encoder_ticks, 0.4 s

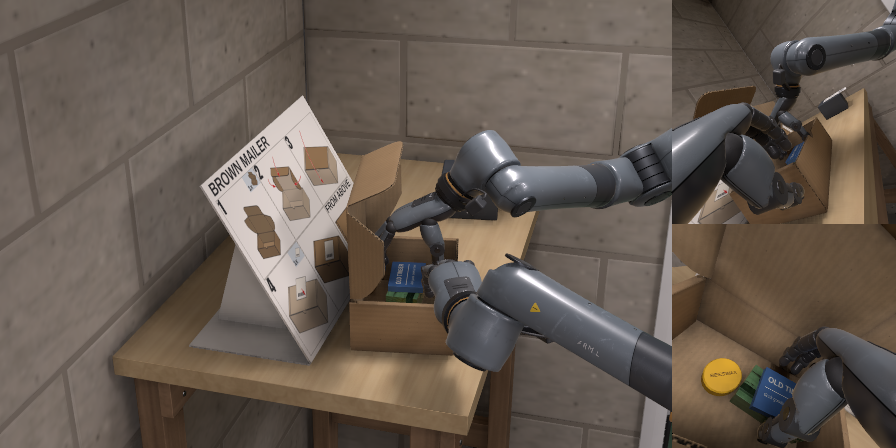R joints 31 31 -36 101 13 -78 55, 641 -142 54, 6 4 -100, 99 -13 6, 73, tips 16 2 124, 28 91 125, 6 92 125, -17 91 121. L joints 27 43 -27 100 112 -49 -57, 567 40 94, 11 -63 -77, -22 74 -64, 42, tips 17 -18 123, 26 -76 124, 6 -76 125, -15 -76 121. Torso joints 668. Base. Camera 598 1235 773, 10 -90 -42, -99 -10 -2
2395,2403,1641,3199,2201,1156,2670,73,16,2,124,28,91,125,6,92,125,-17,91,121,2355,2542,1746,3189,3320,1493,1403,42,17,-18,123,26,-76,124,6,-76,125,-15,-76,121,668,0,0,2048

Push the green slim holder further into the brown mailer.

2377,2396,1629,3177,2183,1192,2677,73,17,2,124,27,91,125,6,91,125,-16,91,121,2355,2541,1746,3188,3320,1493,1402,41,17,-17,123,26,-75,124,6,-75,125,-15,-75,120,668,0,0,2048
